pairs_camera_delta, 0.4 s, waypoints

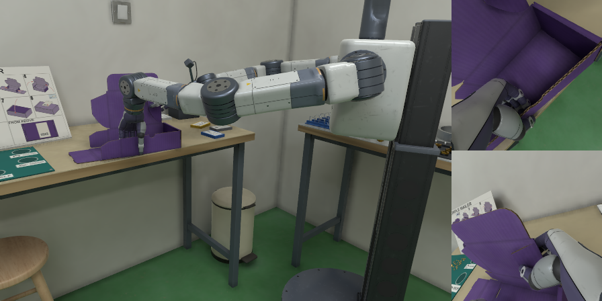R -272 -166 1233, -73 59 -36, -59 -28 76, 5, tips 15 41 122, 21 61 125, 5 61 124, -13 60 122, -27 60 109. L -284 1 1116, 12 99 -1, 45 -6 -89, 0, tips 16 -39 122, 21 -52 121, 5 -53 121, -13 -58 119, -28 -59 109. Camera 1186, 3 -95 -31

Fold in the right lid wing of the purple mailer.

R: position x=+17 y=+7 z=+10 rotation rx=-0.1 ry=+0.1 rz=-0.3 grip=+6 thumb thumb_x=+0 thumb_y=-3 thumb_z=+0 index index_x=+0 index_y=+3 index_z=+0 middle middle_x=+0 middle_y=+3 middle_z=+0 ring ring_x=+0 ring_y=+2 ring_z=+0 little little_x=+0 little_y=+3 little_z=+0 | L: position x=+0 y=+19 z=+2 rotation rx=-0.9 ry=+0.4 rz=-0.9 grip=+1 thumb thumb_x=+1 thumb_y=-20 thumb_z=-9 index index_x=+0 index_y=+4 index_z=-1 middle middle_x=-1 middle_y=-3 middle_z=+1 ring ring_x=+0 ring_y=-2 ring_z=+1 little little_x=+1 little_y=+0 little_z=+0
